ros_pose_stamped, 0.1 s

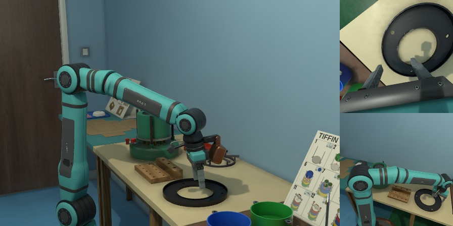R 238 -574 82, 10 -7 -99, 56 83 0, 76. Camera -800 -1504 614, 68 71 -20, 72 -70 -2
pose: {position: {x: 0.2379, y: -0.5741, z: 0.0815}, orientation: {x: 0.293, y: 0.954, z: -0.017, w: 0.059}}
gripper: {position: 0.0760}

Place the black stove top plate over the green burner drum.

pose: {position: {x: 0.2301, y: -0.5896, z: 0.0535}, orientation: {x: 0.296, y: 0.954, z: -0.016, w: 0.056}}
